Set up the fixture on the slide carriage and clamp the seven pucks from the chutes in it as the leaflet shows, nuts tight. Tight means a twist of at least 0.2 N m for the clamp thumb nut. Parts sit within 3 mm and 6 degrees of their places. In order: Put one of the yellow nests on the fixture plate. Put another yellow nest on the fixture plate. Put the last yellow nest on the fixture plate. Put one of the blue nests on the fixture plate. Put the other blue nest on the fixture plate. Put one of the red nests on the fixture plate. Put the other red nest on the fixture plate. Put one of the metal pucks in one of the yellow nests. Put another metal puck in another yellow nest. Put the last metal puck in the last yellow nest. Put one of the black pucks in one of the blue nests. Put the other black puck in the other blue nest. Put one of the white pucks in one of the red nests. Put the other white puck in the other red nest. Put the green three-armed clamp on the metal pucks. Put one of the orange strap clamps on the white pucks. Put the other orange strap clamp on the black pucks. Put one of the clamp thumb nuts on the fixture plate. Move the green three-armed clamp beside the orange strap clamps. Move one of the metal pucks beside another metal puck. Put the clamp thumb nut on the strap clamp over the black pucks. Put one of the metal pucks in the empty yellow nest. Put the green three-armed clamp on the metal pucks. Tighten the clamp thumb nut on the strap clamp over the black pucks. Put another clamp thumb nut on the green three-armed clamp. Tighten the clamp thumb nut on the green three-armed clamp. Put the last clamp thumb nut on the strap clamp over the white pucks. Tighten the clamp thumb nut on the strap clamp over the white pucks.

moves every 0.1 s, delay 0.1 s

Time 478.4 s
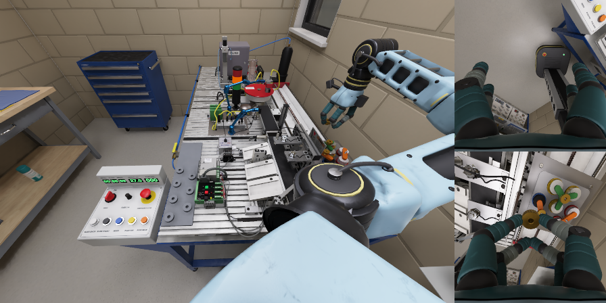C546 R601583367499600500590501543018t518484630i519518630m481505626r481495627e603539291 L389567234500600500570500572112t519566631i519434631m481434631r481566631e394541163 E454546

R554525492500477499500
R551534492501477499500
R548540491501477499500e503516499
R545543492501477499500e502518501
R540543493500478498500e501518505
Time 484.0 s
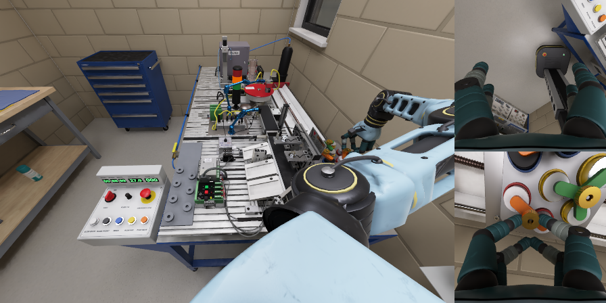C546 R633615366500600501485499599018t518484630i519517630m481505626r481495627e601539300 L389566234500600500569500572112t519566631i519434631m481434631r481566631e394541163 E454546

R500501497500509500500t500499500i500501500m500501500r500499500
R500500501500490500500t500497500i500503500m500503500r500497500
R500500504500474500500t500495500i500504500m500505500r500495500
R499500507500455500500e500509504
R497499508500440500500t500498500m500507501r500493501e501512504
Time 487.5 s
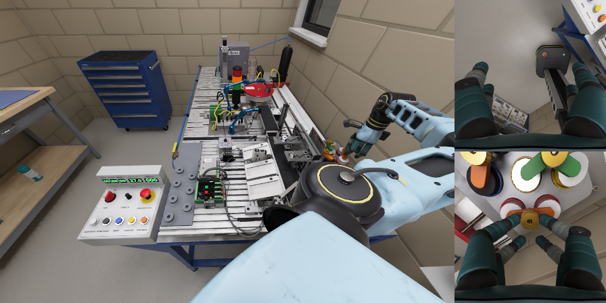C546 R632615363500600500555500584020t519482631i519518631m481513629r481489629e604550292 L389566234500600500569500572112t519566631i519434631m481434631r481566631e394541163 E454546

Rt500521491i500470484m500475486r500525485
Rt500521491i500469484m500481490r500519489
R499499499
hold
Rm500482489
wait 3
R498499497500511500500
R496499496500525500500
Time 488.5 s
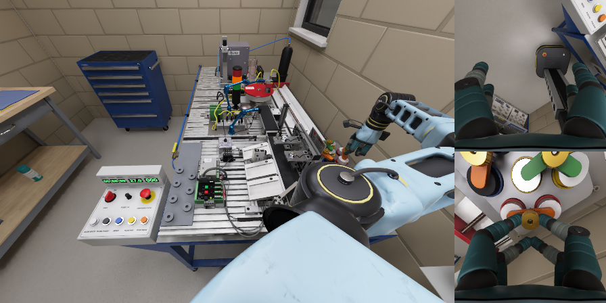C546 R632616363500600500555500583017t519483630i519517631m481506627r481496627e604550292 L389566234500600500570500572112t519566631i519434631m481434631r481566631e394541163 E454546

R494499494500544500500e501497492
R492499494500559500500e501497491
R490499495500569500500e501497492
R488499496500573500500e501495495
R488499499500575500500e500494498
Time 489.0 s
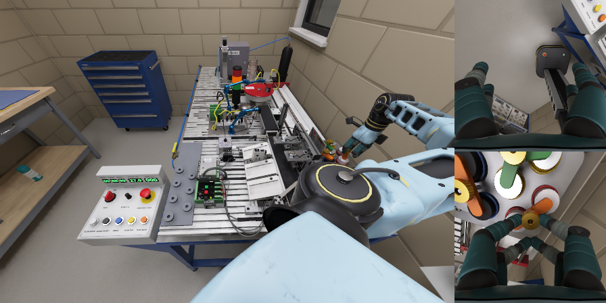C546 R629615361500600500597500525017t519484630i519517631m481506627r481496627e605548289 L389566234500600500570500572112t519566631i519434631m481434631r481566631e394541163 E454546

R488499501501575501500e500494500
R489499504501576501500e499494502
R490499506501576501500e499496506
R492499507500575500500e498495509
R494499509500575500500e497496509
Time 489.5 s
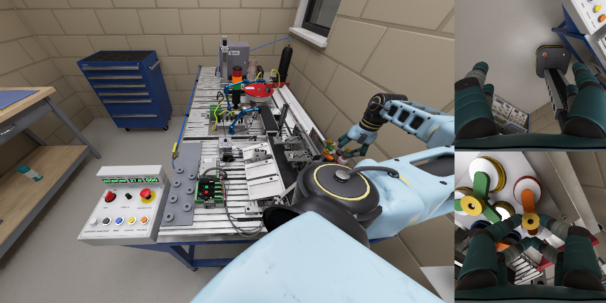C546 R625616362500600500566500425017t519484630i519517631m481506627r481496627e604546291 L389567234500600500570500572112t519566631i519434631m481434631r481566631e394541163 E454546

R496499510501575500500e497495511
R498498510501575500500e497497512
R501498510501575500500e496496511
R503498509501576501500e497499513
R506499508500576500500
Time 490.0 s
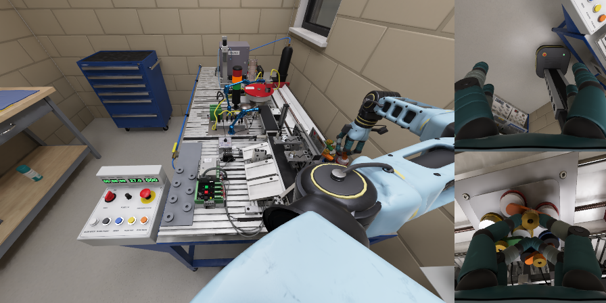C546 R624615367500600500463500407017t519484630i519517631m481506627r481496627e603545295 L389566234500600500570500572112t519566631i519434631m481434631r481566631e394541163 E454546

R507499506500576500500
R509498504500575500500
R510498502501575500500e497497508
R510498499501575500500e499500505
R510499497500575500500
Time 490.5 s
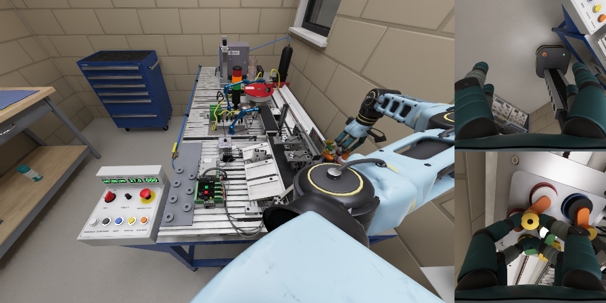C546 R628616369500600500400500491017t519483630i519517631m481506627r481496627e601544300 L389567233500600500570500572112t519566631i519434631m481434631r481566631e394541163 E454546

R509499495500576500500
R508499492500576500500
R507498491500575500500
R505498489500573500500e500492496
R503498490500562500500t500519492i500470484m500483490r500517490e501495495
